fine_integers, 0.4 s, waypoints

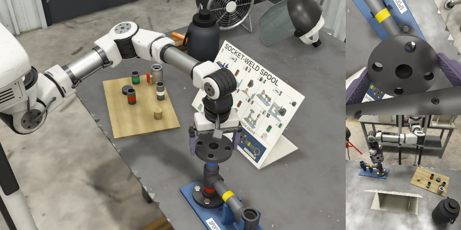R 614 -365 224, 0 1 -100, -86 51 0, 110. Base. Camera 13 -904 1045, 48 58 -66, 76 -65 -1
61449,-36511,22409,-15541,27277,107,11000,0,0,0

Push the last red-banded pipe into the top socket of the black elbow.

61346,-36508,24933,-15539,27270,87,11000,4,7,2
